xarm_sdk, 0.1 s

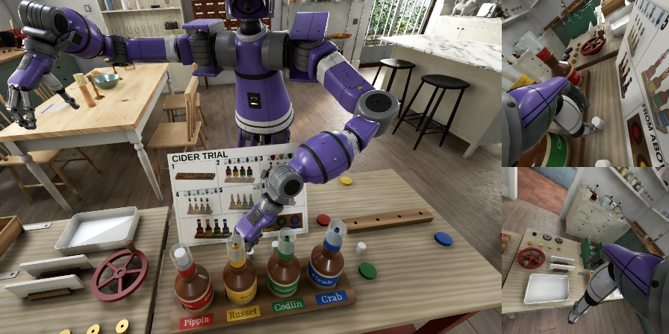R 516 -395 410, 0 0 -100, 100 -6 0, 96, tips 15 -12 123, 21 106 124, 4 106 125, -13 107 122. L 530 129 78, 0 0 -100, -78 63 0, 34, tips 15 -22 124, 24 -72 126, 6 -71 125, -10 -40 66. Base. Camera 871 262 643, -74 -26 -62, -30 95 -4
right.set_servo_cartesian([516.2, -395.1, 409.6, -180.0, 0.2, 86.8])
right.set_gripper_position(850)
right.move_thumb(15.0, -12.0, 123.1)
right.move_index(21.1, 105.7, 124.2)
right.move_middle(4.0, 106.3, 125.3)
right.move_ring(-12.5, 106.7, 121.6)
left.set_servo_cartesian([529.7, 128.8, 77.5, 179.9, -0.1, -128.9])
left.set_gripper_position(303)
left.move_thumb(14.8, -22.2, 124.4)
left.move_index(23.7, -71.5, 125.6)
left.move_middle(6.3, -71.2, 125.2)
left.move_ring(-9.8, -40.4, 65.5)
base.move(0.0, 0.0, 0.0)

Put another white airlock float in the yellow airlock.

right.set_servo_cartesian([516.3, -395.2, 409.3, -179.9, 0.2, 86.8])
right.move_thumb(14.9, -12.0, 123.1)
left.set_servo_cartesian([529.7, 128.9, 72.2, 180.0, 0.0, -128.8])
left.move_thumb(15.0, -22.0, 124.4)
left.move_index(23.7, -70.9, 125.6)
left.move_middle(6.2, -70.6, 125.2)
left.move_ring(-9.9, -40.5, 65.4)
